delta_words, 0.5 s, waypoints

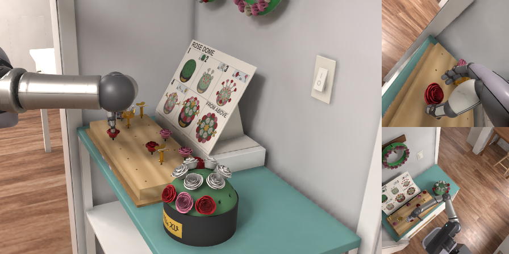R -241 570 1344, 0 100 0, -20 0 98, 54, tips 13 6 105, 20 73 106, 6 72 105, -8 34 55. Base. Camera 1503, 1 39 92, 100 -3 0

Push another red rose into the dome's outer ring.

R down 13 tipaway 0 close 16t500508500i500491500m500490500r500500500 B500500500
